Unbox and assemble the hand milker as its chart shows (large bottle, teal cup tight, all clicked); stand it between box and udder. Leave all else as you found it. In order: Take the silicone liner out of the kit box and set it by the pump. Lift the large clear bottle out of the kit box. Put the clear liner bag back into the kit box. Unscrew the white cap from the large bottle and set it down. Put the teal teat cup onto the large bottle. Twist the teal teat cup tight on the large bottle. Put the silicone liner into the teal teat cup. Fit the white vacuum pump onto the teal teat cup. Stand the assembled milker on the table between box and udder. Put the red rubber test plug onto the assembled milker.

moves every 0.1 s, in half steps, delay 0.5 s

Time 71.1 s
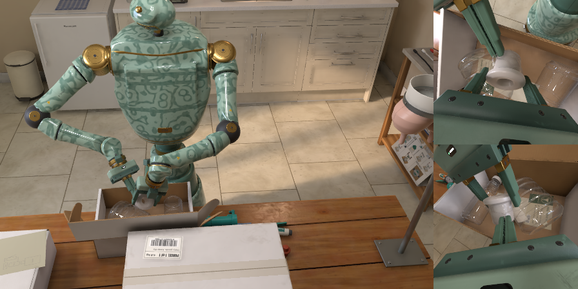C539 R427795538551560438423500436001e333733580 L434797529464593507591534522072e514738566

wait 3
L500498500
L505492496
L507486492
L510482489
L511482486
L511480486
L512478483
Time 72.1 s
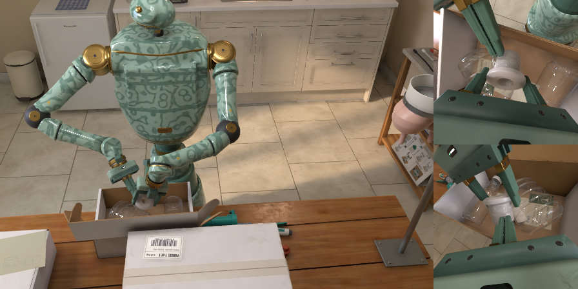C539 R427795538551560438423500436001e333733580 L434797529464593507591534522071e514738566

R496504506 L512476483
L514474482
L514468482
L513464485
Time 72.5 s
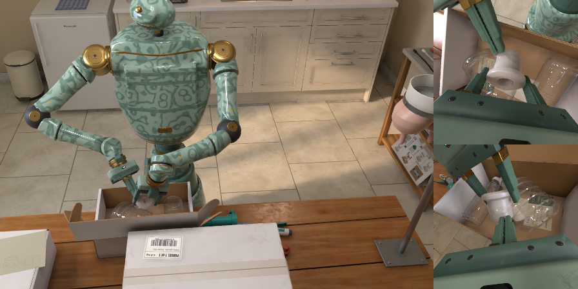C539 R427795537552559438423500436001e333733580 L435795528464593508591534522071e514737565

L513462485
L510462484
L507474488
hold
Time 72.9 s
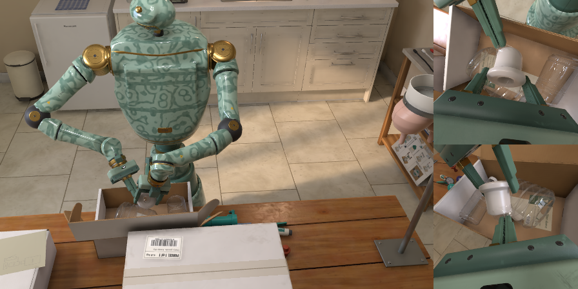C539 R427795537552559438423500436001e333733580 L437791525464593508591534522070e515735564

L500496500498500501497
L500498500500500500496
L501500502500500500500
L501498502500500500497
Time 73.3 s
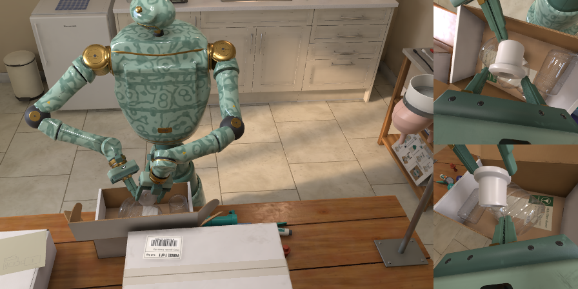C539 R427795537552559438423500436001e333733580 L439785522464593508591534522070e517731562

hold
L500500500500500500497
L500500500
L498500501500500500497
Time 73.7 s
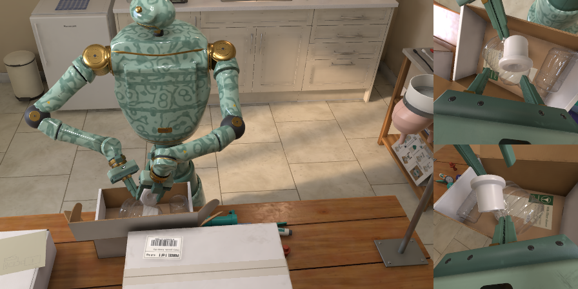C539 R427795538551560438423500436001e333733580 L440783521464593507591534522065e517730561

hold
L501498502500500500515
L501492511493494495500
L500484524484484485513
